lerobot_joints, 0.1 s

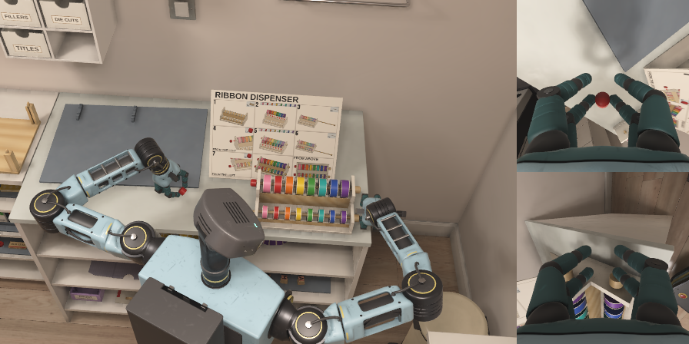R joints 106 51 -117 97 -97 41 26, 613 -202 62, 53 25 -81, -73 -35 -59, 30, tips 19 -23 131, 19 23 132, -19 23 131, -19 -22 131. L joints 109 103 -104 131 -93 78 20, 387 361 84, 30 -12 -95, 94 -14 31, 30, tips 19 23 131, 19 -23 131, -19 -18 133, -19 17 133. Torso joints 570. Base. Camera -501 -384 1544, 57 29 -77, 48 -88 2
{"right_j1.pos": 105.9, "right_j2.pos": 51.3, "right_j3.pos": -116.9, "right_j4.pos": 97.1, "right_j5.pos": -97.2, "right_j6.pos": 41.0, "right_j7.pos": 25.7, "right_grip.pos": 27, "right_thumb_x.pos": 18.5, "right_thumb_y.pos": -22.8, "right_thumb_z.pos": 131.2, "right_index_x.pos": 18.6, "right_index_y.pos": 23.1, "right_index_z.pos": 131.5, "right_middle_x.pos": -18.6, "right_middle_y.pos": 22.6, "right_middle_z.pos": 131.0, "right_ring_x.pos": -18.6, "right_ring_y.pos": -22.4, "right_ring_z.pos": 131.3, "left_j1.pos": 109.2, "left_j2.pos": 102.6, "left_j3.pos": -104.2, "left_j4.pos": 131.4, "left_j5.pos": -92.8, "left_j6.pos": 77.6, "left_j7.pos": 20.3, "left_grip.pos": 26, "left_thumb_x.pos": 18.7, "left_thumb_y.pos": 23.0, "left_thumb_z.pos": 131.1, "left_index_x.pos": 18.6, "left_index_y.pos": -22.7, "left_index_z.pos": 130.8, "left_middle_x.pos": -18.6, "left_middle_y.pos": -18.0, "left_middle_z.pos": 133.5, "left_ring_x.pos": -18.6, "left_ring_y.pos": 17.2, "left_ring_z.pos": 133.2, "t1.pos": 569.9, "forward.pos": 0.0, "left.pos": 0.0, "turn_left.pos": 0.0}

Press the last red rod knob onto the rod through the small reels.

{"right_j1.pos": 105.9, "right_j2.pos": 51.3, "right_j3.pos": -116.9, "right_j4.pos": 97.2, "right_j5.pos": -97.2, "right_j6.pos": 41.0, "right_j7.pos": 25.9, "right_grip.pos": 26, "right_thumb_x.pos": 18.4, "right_thumb_y.pos": -22.9, "right_thumb_z.pos": 131.4, "right_index_x.pos": 18.6, "right_index_y.pos": 23.2, "right_index_z.pos": 131.7, "right_middle_x.pos": -18.6, "right_middle_y.pos": 20.7, "right_middle_z.pos": 131.2, "right_ring_x.pos": -18.6, "right_ring_y.pos": -22.5, "right_ring_z.pos": 131.3, "left_j1.pos": 108.6, "left_j2.pos": 97.2, "left_j3.pos": -104.8, "left_j4.pos": 130.1, "left_j5.pos": -85.4, "left_j6.pos": 73.2, "left_j7.pos": 33.0, "left_grip.pos": 27, "left_thumb_x.pos": 18.7, "left_thumb_y.pos": 23.0, "left_thumb_z.pos": 130.8, "left_index_x.pos": 18.6, "left_index_y.pos": -22.9, "left_index_z.pos": 130.7, "left_middle_x.pos": -18.6, "left_middle_y.pos": -7.6, "left_middle_z.pos": 131.0, "left_ring_x.pos": -18.6, "left_ring_y.pos": 6.9, "left_ring_z.pos": 130.0, "t1.pos": 569.9, "forward.pos": 0.0, "left.pos": 0.0, "turn_left.pos": 0.0}
